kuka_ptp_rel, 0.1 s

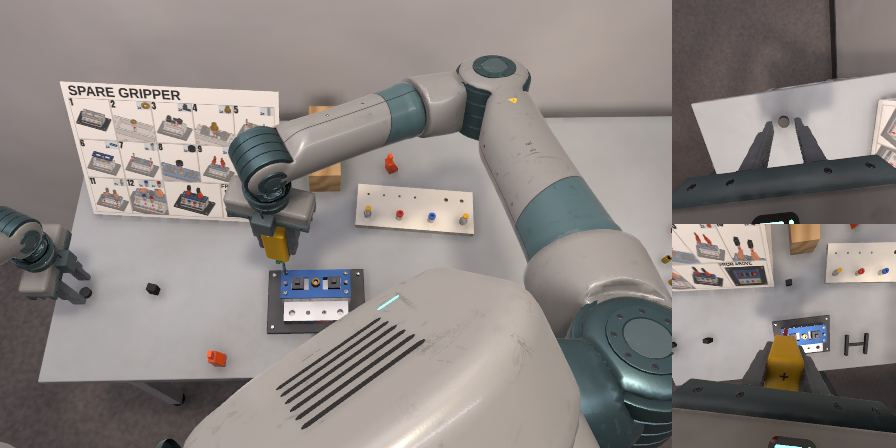R joints 73 17 -88 116 73 -94 130, 460 6 216, 0 0 -100, -53 -85 0, 42. L joints 78 52 -119 89 81 -52 -65, 570 408 36, 0 0 -100, 96 -29 0, 39. Torso joints 928. Base. Camera 72 36 1053, 42 -15 -90, -31 -95 1

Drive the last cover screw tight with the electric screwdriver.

R: PTP_REL {A1 -0.32, A2 0.01, A3 -0.22, A4 -0.36, A5 -0.40, A6 0.26, A7 -0.32}
R: GRIP(31.7)
L: PTP_REL {A1 -0.03, A2 -0.08, A3 0.02, A4 -0.16, A5 0.12, A6 -0.01, A7 -0.12}
